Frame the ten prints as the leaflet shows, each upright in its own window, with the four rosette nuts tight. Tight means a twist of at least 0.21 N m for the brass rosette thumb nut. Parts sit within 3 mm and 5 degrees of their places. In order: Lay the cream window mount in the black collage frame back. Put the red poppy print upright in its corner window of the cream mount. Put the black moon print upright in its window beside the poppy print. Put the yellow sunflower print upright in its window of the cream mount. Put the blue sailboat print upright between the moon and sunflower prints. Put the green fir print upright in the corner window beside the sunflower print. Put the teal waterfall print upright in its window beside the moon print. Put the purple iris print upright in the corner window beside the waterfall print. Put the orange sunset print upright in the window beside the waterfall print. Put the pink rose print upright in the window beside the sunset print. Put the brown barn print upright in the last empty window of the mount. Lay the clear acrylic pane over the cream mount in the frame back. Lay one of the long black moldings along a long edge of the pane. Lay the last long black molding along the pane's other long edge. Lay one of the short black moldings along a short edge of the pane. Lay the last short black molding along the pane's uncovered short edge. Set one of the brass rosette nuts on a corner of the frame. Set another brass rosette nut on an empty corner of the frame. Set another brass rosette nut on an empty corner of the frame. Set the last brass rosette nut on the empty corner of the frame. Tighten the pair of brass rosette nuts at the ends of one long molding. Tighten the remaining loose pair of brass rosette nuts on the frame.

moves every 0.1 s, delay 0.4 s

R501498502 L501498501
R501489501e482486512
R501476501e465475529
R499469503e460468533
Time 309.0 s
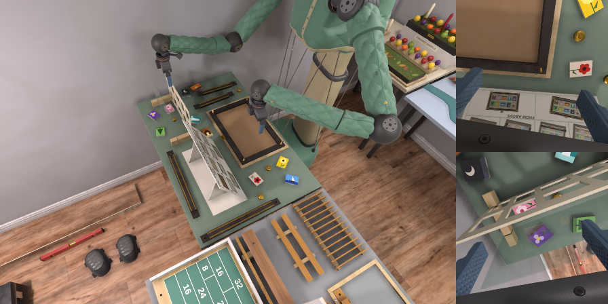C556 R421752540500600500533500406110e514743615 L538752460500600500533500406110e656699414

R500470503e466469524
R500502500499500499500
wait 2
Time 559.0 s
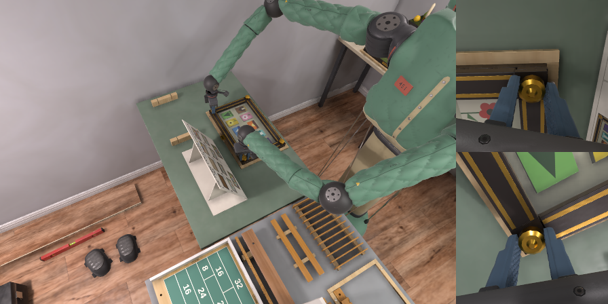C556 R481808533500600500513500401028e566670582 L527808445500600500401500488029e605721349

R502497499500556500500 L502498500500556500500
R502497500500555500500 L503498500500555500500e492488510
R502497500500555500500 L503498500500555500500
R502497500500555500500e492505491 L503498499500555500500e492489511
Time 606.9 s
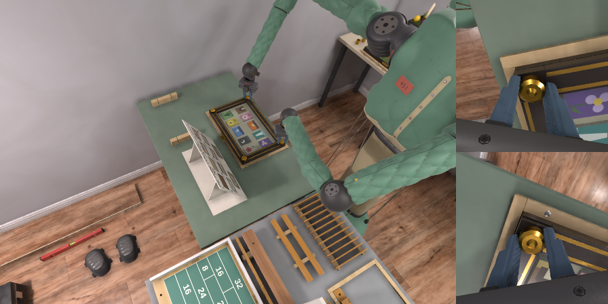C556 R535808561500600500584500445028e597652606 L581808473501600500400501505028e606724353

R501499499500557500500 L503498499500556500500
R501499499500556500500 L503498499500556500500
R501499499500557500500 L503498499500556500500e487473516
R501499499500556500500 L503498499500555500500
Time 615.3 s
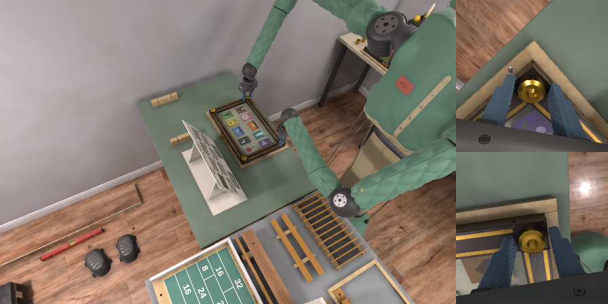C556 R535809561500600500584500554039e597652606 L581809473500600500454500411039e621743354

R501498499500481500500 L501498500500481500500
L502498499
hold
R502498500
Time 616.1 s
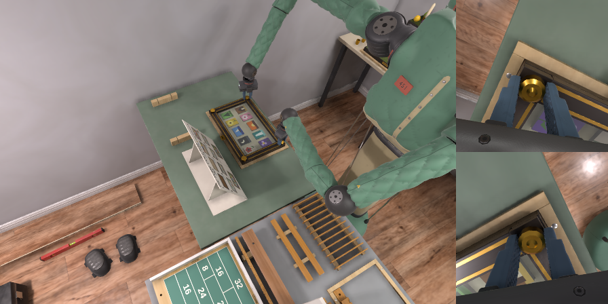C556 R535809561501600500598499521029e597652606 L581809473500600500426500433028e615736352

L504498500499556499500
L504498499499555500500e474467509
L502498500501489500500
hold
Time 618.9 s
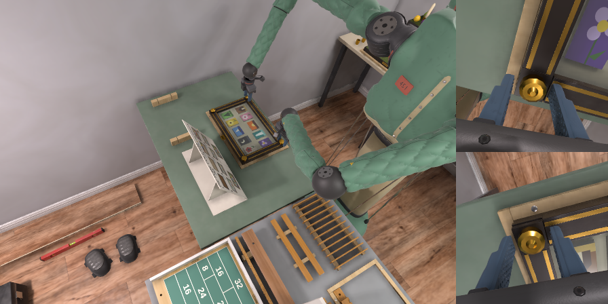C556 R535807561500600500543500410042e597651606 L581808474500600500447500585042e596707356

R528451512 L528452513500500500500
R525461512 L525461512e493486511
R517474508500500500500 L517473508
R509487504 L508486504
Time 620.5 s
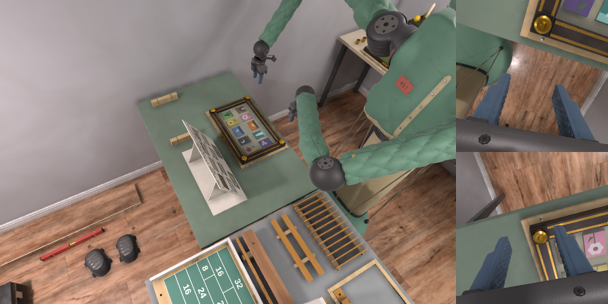C556 R549778568500600500543500410050e623631615 L594778481500600500446500584050e590695358

hold
hold
hold
hold
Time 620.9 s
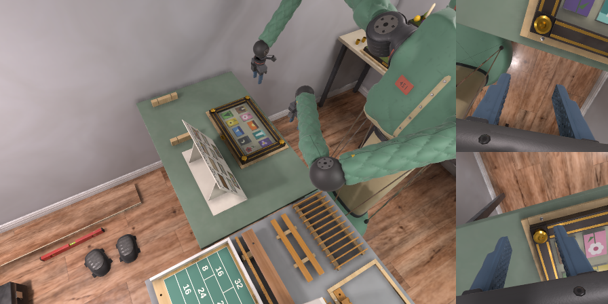C556 R549778568500600500543500410050e623631615 L594779481500600500446500584050e590695358

hold
hold
hold
hold
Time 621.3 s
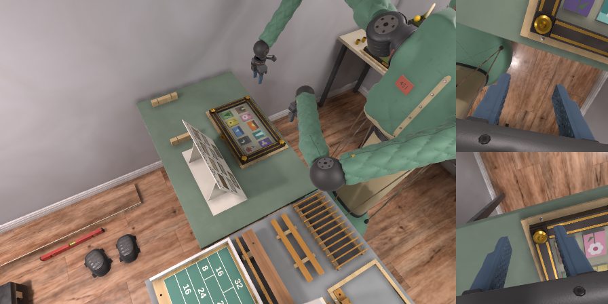C556 R549778568500600500543500410050e623631615 L594779481500600500446500584050e590695358

hold
hold
hold
hold
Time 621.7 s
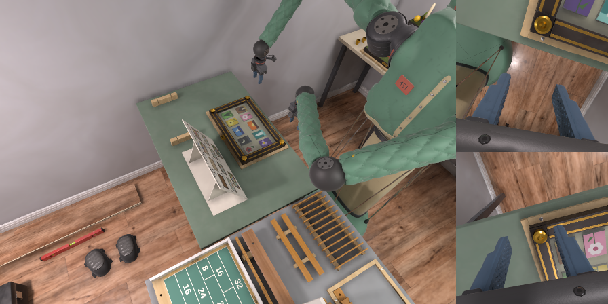C556 R549778568500600500543500410050e623631615 L594779481500600500446500584050e590695358

done
